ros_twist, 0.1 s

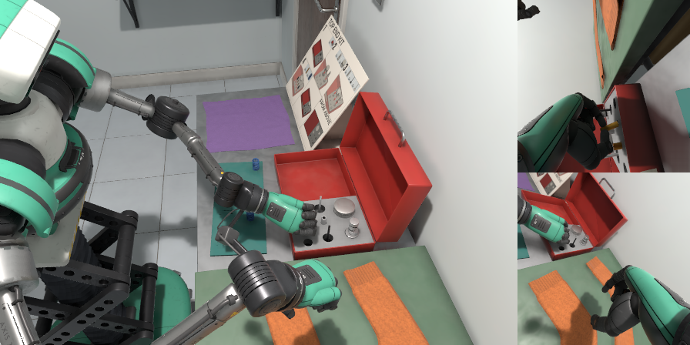R 543 -338 192, 0 0 -100, 87 49 0, 28, tips 15 17 124, 15 77 126, 6 44 74, -10 40 66, -21 39 60. L 619 -72 65, 73 33 -59, -50 85 -14, 0, tips 17 -34 107, 19 -54 108, 6 -44 67, -10 -42 59, -22 -40 54. Base. Camera 448 -660 836, 6 71 -70, 99 -12 -3

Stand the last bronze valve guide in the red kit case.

right_twist: {linear: {x: 0.000, y: 0.000, z: 0.000}, angular: {x: 0.00, y: 0.00, z: 0.00}}
right_gripper: {position: 0.028}
right_thumb: {thumb_x: 0.000, thumb_y: 0.000, thumb_z: 0.000}
right_index: {index_x: 0.000, index_y: 0.000, index_z: 0.000}
right_middle: {middle_x: 0.000, middle_y: 0.000, middle_z: 0.000}
right_ring: {ring_x: 0.000, ring_y: 0.000, ring_z: 0.000}
right_little: {little_x: 0.000, little_y: 0.000, little_z: 0.000}
left_twist: {linear: {x: -0.008, y: -0.008, z: -0.014}, angular: {x: 0.18, y: -0.04, z: -0.04}}
left_gripper: {position: 0.001}
left_thumb: {thumb_x: 0.000, thumb_y: 0.000, thumb_z: 0.000}
left_index: {index_x: 0.000, index_y: 0.000, index_z: 0.000}
left_middle: {middle_x: 0.000, middle_y: 0.000, middle_z: 0.000}
left_ring: {ring_x: 0.000, ring_y: 0.000, ring_z: 0.000}
left_little: {little_x: 0.000, little_y: 0.000, little_z: 0.000}
cmd_vel: {linear: {x: 0.000, y: 0.000}, angular: {z: 0.00}}
